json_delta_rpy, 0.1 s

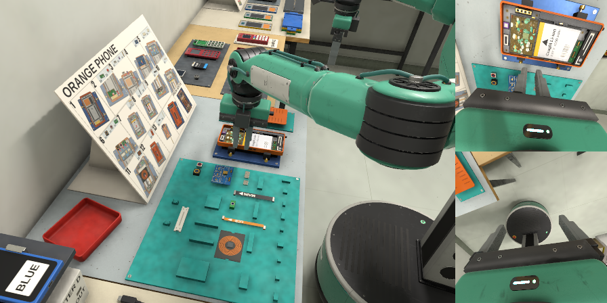R 440 -105 958, 0 0 -100, 0 -100 0, 110. L 595 317 863, 1 0 -100, -99 -15 -1, 17. Base. Camera 423 982 1406, 23 -73 -64, -94 -34 6

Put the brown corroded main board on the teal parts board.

{"left": {"position": {"x": 8.9, "y": -16.6, "z": -1.2}}}
